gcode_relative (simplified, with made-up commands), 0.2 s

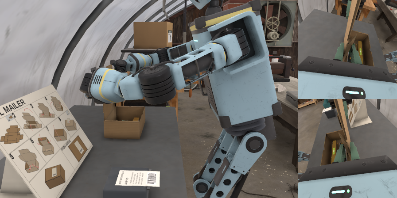R 535 -95 182, 0 89 -45, 100 -1 -1, 18. L 535 85 180, -3 -89 -45, -100 2 1, 21. Base. Camera 256 1182 446, 8 -97 -24, -100 -8 0

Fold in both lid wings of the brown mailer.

T1 G91 G1 X4.9 Y1.1 Z-0.2 A0.2 B0.0 C-0.1 S1.0
T2 G91 G1 X5.0 Y-1.6 Z-0.5 A-0.1 B0.1 C-0.1 S0.0
